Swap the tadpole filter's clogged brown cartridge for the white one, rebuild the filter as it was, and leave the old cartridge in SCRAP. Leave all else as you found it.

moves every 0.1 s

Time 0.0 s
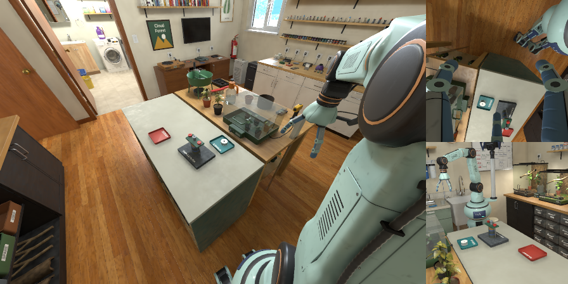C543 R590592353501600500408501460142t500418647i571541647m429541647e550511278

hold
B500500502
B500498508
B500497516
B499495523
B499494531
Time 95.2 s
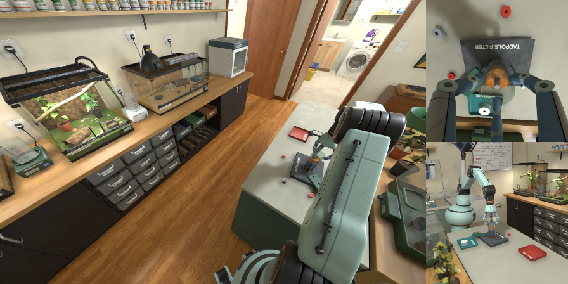C543 R648647381499600499590501543053t500466646i530518646m470517646e594554320

R500465500
R500467500
R499466500
R499468500
R499469499
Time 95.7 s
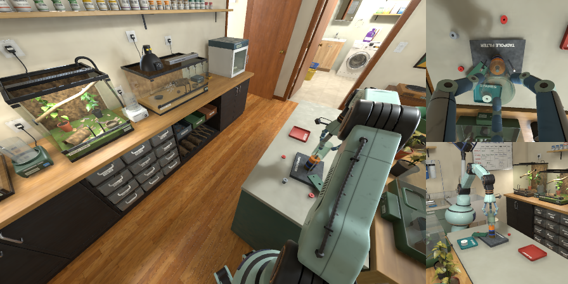C543 R648628381500600500590501543053t500466646i530518646m470517646e592549317

R495477494500501500500
R489486488500503500500
R479497478500507500500
R471505470500510500500
R468514466500512500500
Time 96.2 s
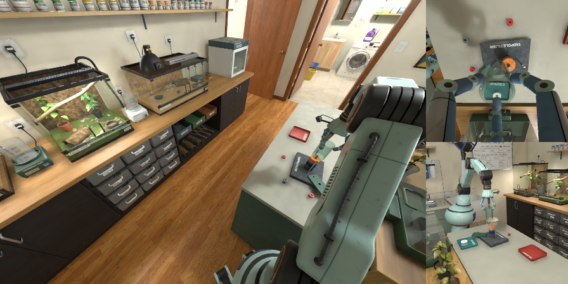C543 R639623372500600500594500534053t500466646i530518646m470517646e584536309

R469521467500513500500i487490496m514493496
R472528470499514501500
R474533472499515501500
R478539476499515500500
R482542481500513500500
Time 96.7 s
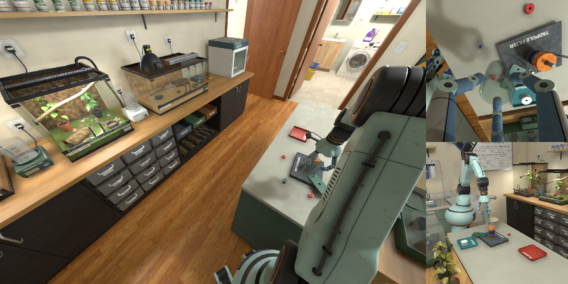C543 R624639357500600500600500508053t500466646i531517647m471518646e576527303

R487545486500512500500
R491546490499510500500i485491495m512492496
R495539495500506500500
R498529498500503500500
R500520499
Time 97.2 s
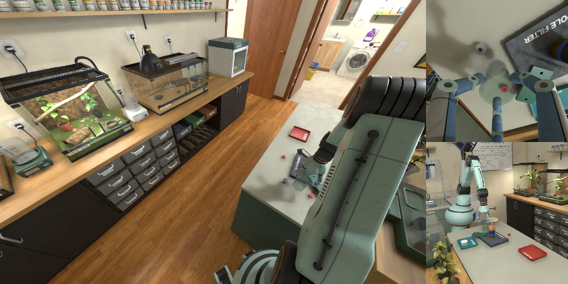C543 R619661352500600500600500493053t500466646i531517647m471517646e579534309

R500512500
R500505500
R500502500
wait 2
Rt500506499i493495498m507496498
Rt500500501i499500500m501500500
Rt500498500i502501500m498501500
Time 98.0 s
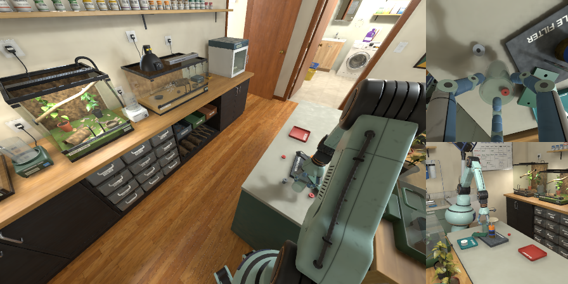C543 R620664352500600500600500493055t500465647i531518646m470518646e580535311

Rt500496500i503502500m496502500
Rt500492499i507504500m493504500
Rt500492500m493504500
Rt500495500m495503500
Rm498501500
